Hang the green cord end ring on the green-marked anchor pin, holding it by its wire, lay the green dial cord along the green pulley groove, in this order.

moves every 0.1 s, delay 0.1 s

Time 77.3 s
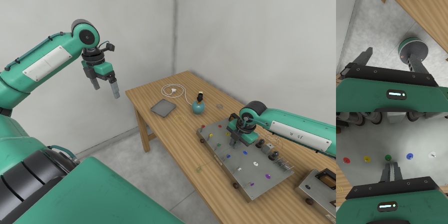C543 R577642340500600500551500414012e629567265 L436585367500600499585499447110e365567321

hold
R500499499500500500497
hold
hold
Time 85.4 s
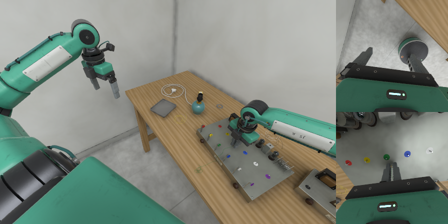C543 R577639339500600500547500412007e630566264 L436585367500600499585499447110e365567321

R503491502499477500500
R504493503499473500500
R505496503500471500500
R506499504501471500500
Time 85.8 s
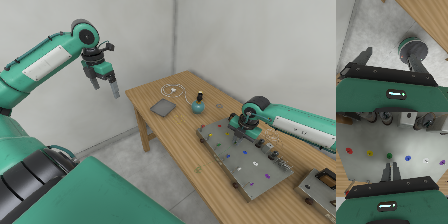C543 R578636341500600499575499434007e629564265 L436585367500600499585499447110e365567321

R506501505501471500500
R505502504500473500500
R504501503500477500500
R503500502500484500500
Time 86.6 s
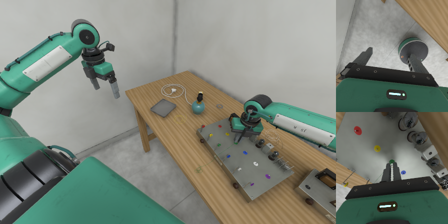C543 R581637344500600500598500482007e628565265 L436585367500600499585499447110e365567321

R501501501
R502502502
R502503502
R501502501
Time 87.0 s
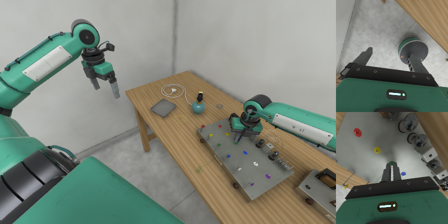C543 R582638345500600500598500482007e628566266 L436585367500600499585499447110e365567321

hold
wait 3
R501499499500499500500
hold
hold
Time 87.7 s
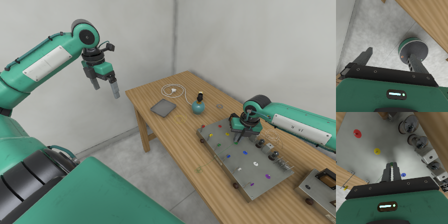C543 R582639345500600500599499483007e628566266 L436585367500600499585499447110e365567321

hold
R500499498
hold
R500500498
R500501498
R500503498
R500504498
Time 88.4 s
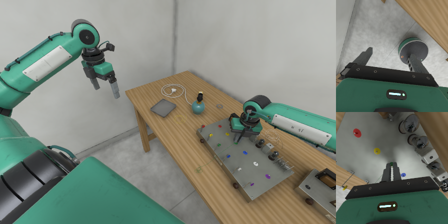C543 R582639345500600500599499483007e628566266 L436585367500600499585499447110e365567321

R500504499
R500503499
hold
R501500499
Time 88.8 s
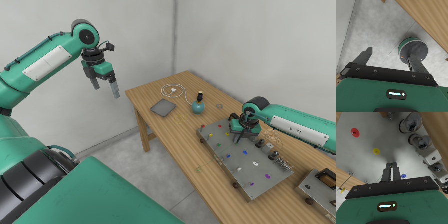C543 R581641345500600499599499483007e628567266 L436585367500600499585499447110e365567321

hold
hold
R500499499500500500505
hold
hold
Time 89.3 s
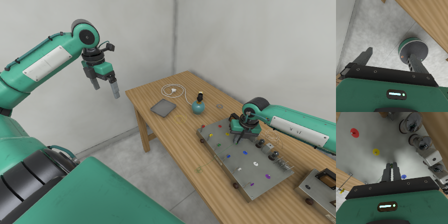C543 R582641345500600499599499483012e627567266 L436585367500600499585499447110e365567321

hold
R500498498501501500500
R500493498501506500500
R499488498500512500500
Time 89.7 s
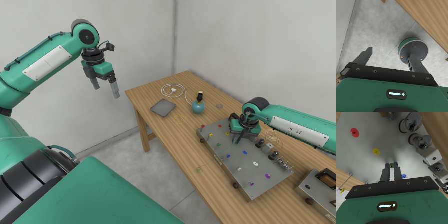C543 R582640345501600500598500479012e628567266 L436585367500600499585499447110e364567321

R498482498500519500500
R497478497500524500500
R497474497500528500500
R496472497500530500500e500484501
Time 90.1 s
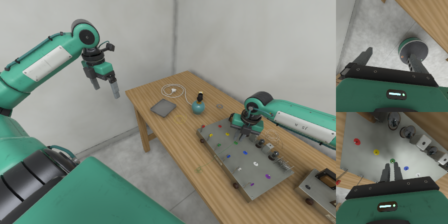C543 R580631344501600500585499448012e629563265 L436585367500600499585499447110e365567321

R494472496501531500500
R492474494500531500500
R488477491500529501500
R481479487500524501500
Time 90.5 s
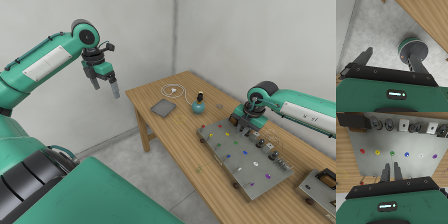C543 R577621342500600500554500416012e629556265 L436585367500600499585499447110e365567321

R469485479500514500500
R457491471
R451496467
R451500467e488496512
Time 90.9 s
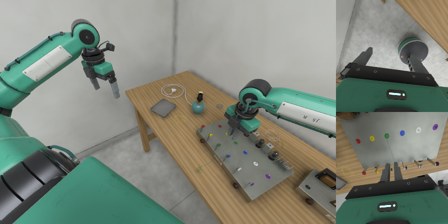C543 R560616332501600501543500410012e627553267 L436585367500600499585499447110e365567321

R454508469
R459516472
R473527481
R488535490
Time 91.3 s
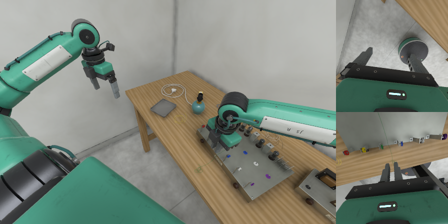C543 R543623321501600501543500410012e622556273 L436585367500600499585499447110e365567321

R497532496
R499523498
R499511498
hold
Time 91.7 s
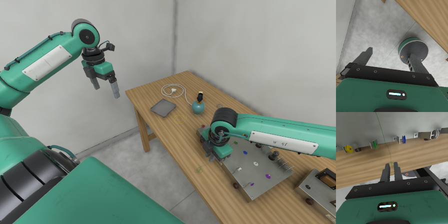C543 R542634320500600500543500410012e620562274 L436585367500600499585499447110e365567321

hold
R501499499
hold
hold
R500510500500502500500
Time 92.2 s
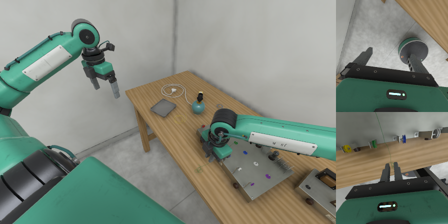C543 R542634320500600500543500410012e620562274 L436585367500600499585499447110e365567321

R499522501500504500500
R499529501500505500500
R499529501500505500500
R499524500
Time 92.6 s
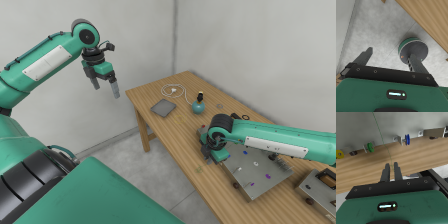C543 R541643321500600500538500407012e619569275 L436585367500600499585499447110e365567321

R500517499
R500509498
hold
hold
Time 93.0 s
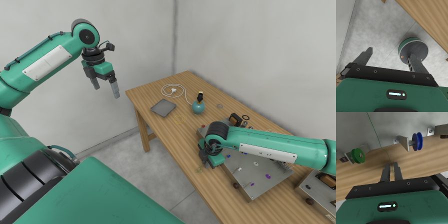C543 R541650321500600500536500407012e618572275 L436585367500600499585499447110e365567321

hold
R501500499
R501501499
R500502499
R500503499
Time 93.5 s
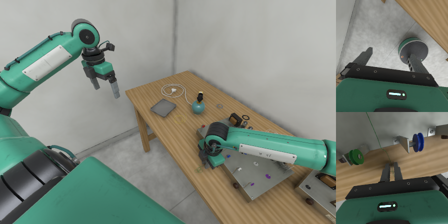C543 R541651321500600500537500407012e618572275 L436585367500600499585499447110e365567321

R500503499
R500503499
R500499499
hold
hold
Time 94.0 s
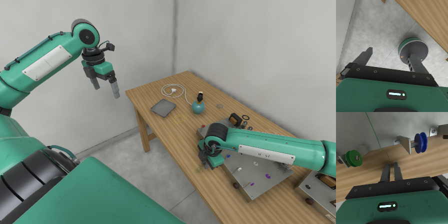C543 R541652322500600500537500407012e618573275 L436585367500600499585499447110e365567321

hold
hold
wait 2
R500499499500500501497
hold
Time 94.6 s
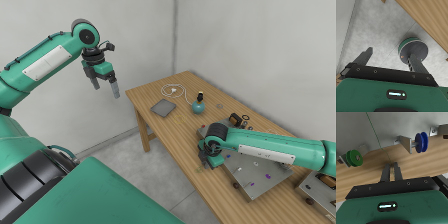C543 R541652321500600500537500407011e618573275 L436585367500600499585499447110e365567321

hold
R501499499500500500497
hold
hold
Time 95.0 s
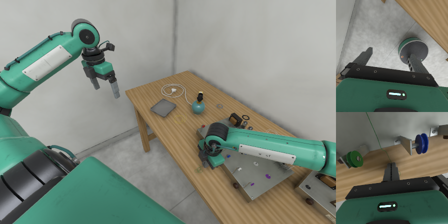C543 R541651322500600500537500407002e618573275 L436585367500600499585499447110e365567321

hold
hold
R500500498
hold
hold
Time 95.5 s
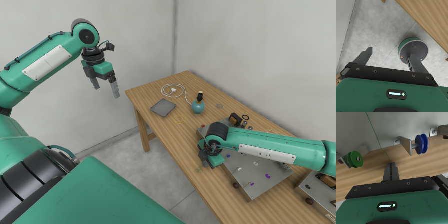C543 R541652321500600500537500407002e618573275 L436585367500600499585499447110e365567321

R502488499
R503475499501498499500
R505465499501497499500
R506461499500497500500
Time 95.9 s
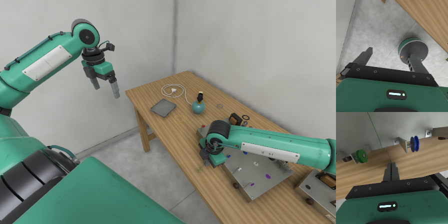C543 R542645321500600501538500408002e620567274 L436585367500600499585499447110e365567321

R510460503500498500500
R513461505500498500500
R517463507500499500497
R520465509
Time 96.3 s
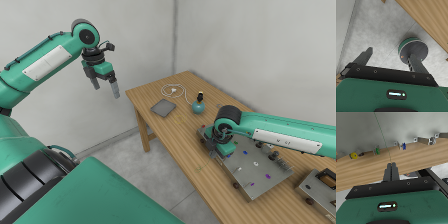C543 R547628323500600501541500409001e624558271 L436585367500600499585499447110e365567321

R519467512
R516469514
R509479512
R504492505
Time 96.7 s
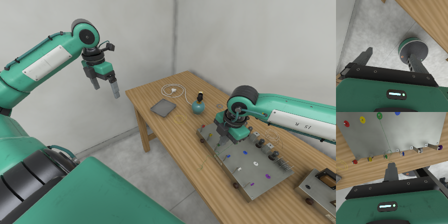C543 R554614329500600501541500409000e625552269 L436585367500600499585499447110e365567321

hold
hold
hold
hold
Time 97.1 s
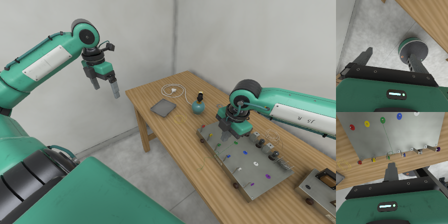C543 R554614330500600500541500409000e625552269 L436585367500600499585499447110e365567321

hold
hold
hold
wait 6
R490501493500500500516
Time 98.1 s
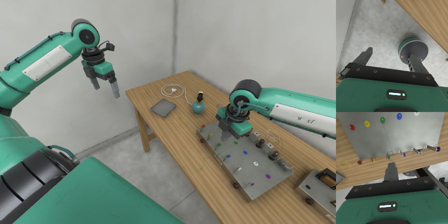C543 R554614330500600500541500409000e625552269 L436585367500600499585499447110e365567321

R479504487
R472512483
R471520483
R479530487
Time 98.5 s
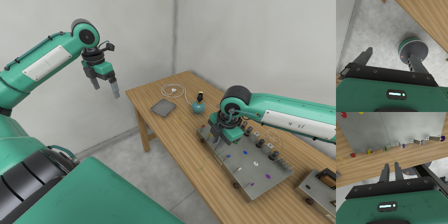C543 R544619324501600500541500409016e621555273 L436585367500600499585499447110e365567321

R489537492
R496533496500500501500
R498523497
R499512498
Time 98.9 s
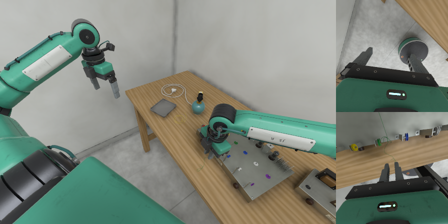C543 R540633322500600500541500409016e619563275 L436585367500600499585499447110e364567321

hold
hold
hold
R501501499500496500497
R501503500500492500500
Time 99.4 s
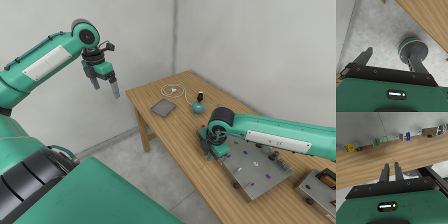C543 R540634322500600500542500409016e619563275 L436585367500600499585499447110e365567321

R500505500500488500500
R500506501500485500500
R501507501500484500500
R501507501500483500500
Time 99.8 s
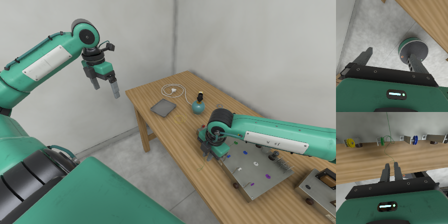C543 R540637323500600500558500419013e618565275 L436585367500600499585499447110e365567321

R500507500500483500500
R500508500500483500500
R501508501500483500500
R501507501501483501500
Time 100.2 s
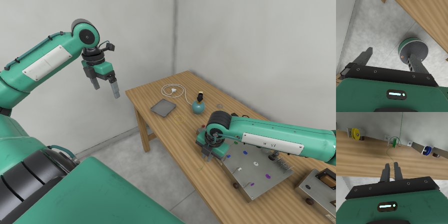C543 R540640324500600499577499436013e618566276 L436585367500600499585499447110e365567321

R500507501501483501500
R500508501500483500500
R501509501500485500500
R500510500500488500500
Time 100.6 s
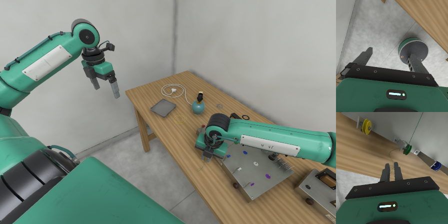C543 R540644325500600500591500458013e617568276 L436585367500600499585499447110e365567321

R500513499
R500514499500498500500
R501509499
hold
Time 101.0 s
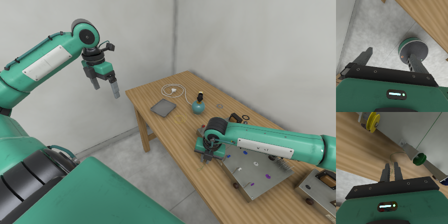C543 R541650325500600499594500465013e616571276 L436585367500600499585499447110e365567321

hold
hold
R500500499
R500501499
R500502499
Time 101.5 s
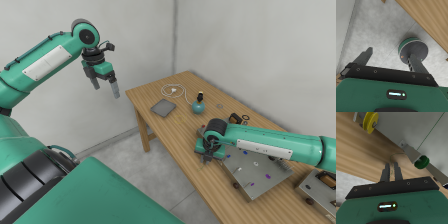C543 R541650325500600499594500465013e616571276 L436585367500600499585499447110e365567321

R500503499
R500503498
R501502498
R501503499
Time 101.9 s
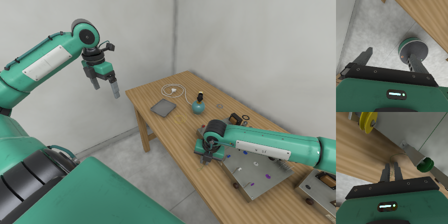C543 R541652325500600500594500465013e616572276 L436585367500600499585499447110e365567321

R500499499
hold
hold
hold
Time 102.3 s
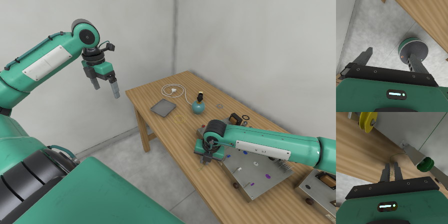C543 R541652325500600499594500465013e616572276 L436585367500600499585499447110e365567321

hold
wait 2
R501499499501500500497
hold
R500499499500500500497
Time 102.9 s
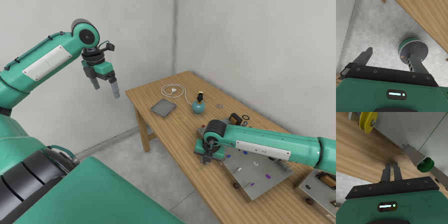C543 R541652325500600500594500465010e616572276 L436585367500600499585499447110e365567321

R500499499
R500499499500500500497
hold
hold
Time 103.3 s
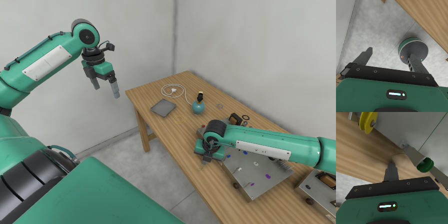C543 R541652325500600500594500465000e616572276 L436585367500600499585499447110e365567321

hold
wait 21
R500497498
R500494498500502500500
R500491497500504500500
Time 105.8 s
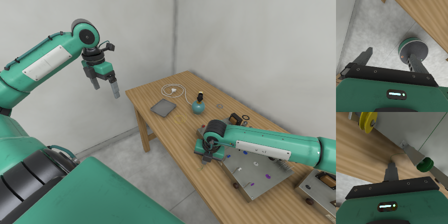C543 R540651325500600500594500465000e616571276 L436585367500600499585499447110e365567321

R499490496500507500500
R498489496500510500500
R497488496500511500500
R497489496500510500500
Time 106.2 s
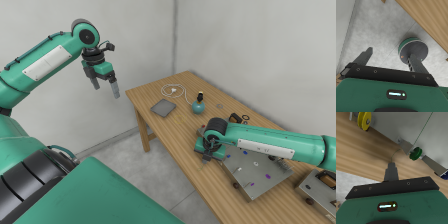C543 R540647324500600500589500454000e617569276 L436585367500600499585499447110e365567321

R498491496500508500500
hold
hold
hold
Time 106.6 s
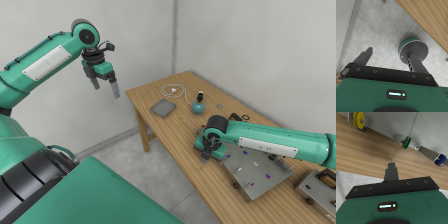C543 R539644323500600500584500446000e617569276 L436585367500600499585499447110e365567321

hold
hold
hold
hold
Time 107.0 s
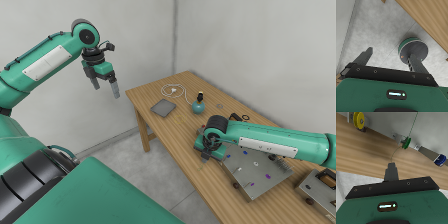C543 R539644323500600500584500446000e617569276 L436585367500600499585499447110e365567321

hold
hold
hold
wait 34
R498492497501504500500
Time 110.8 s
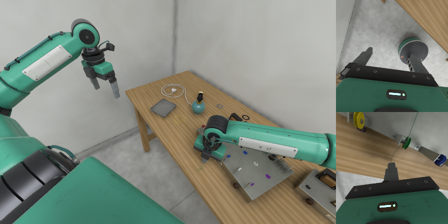C543 R539644323500600500584500446000e617569276 L436585367500600499585499447110e365567321

R495485494501509500500
R492479492500512500500
R489475490500515500500
R489473490500516500500
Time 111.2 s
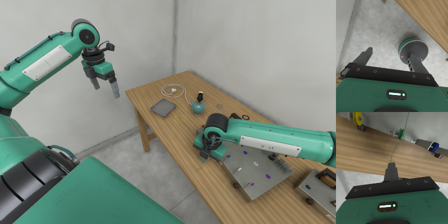C543 R536637321500600500576500435000e617565277 L436585367500600499585499447110e365567321

R488473490500517500500
R487474490500517500500
R487475490500517500500
R488476491500517500500
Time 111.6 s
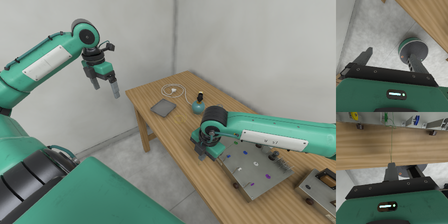C543 R531626317500600500557500418000e615559279 L436585367500600499585499447110e365567321

R489476492500515500500
R492473494500509500500
R494471495
R496473496500501500500
